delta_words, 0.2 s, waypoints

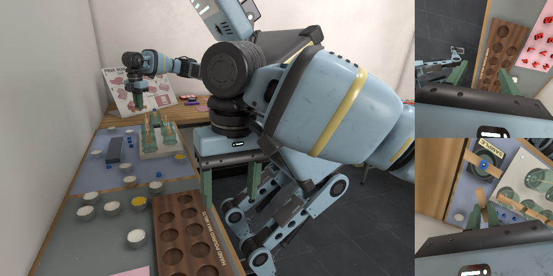R -324 285 1044, 0 100 1, 83 1 -56, 15. L 35 245 321, 0 100 0, -96 0 -27, 70. Base. Camera 408, -1 40 92, 100 2 0

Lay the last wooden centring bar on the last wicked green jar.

R right 24 up 10 near 15 ccw 9 tipright 1 close 8 L right 0
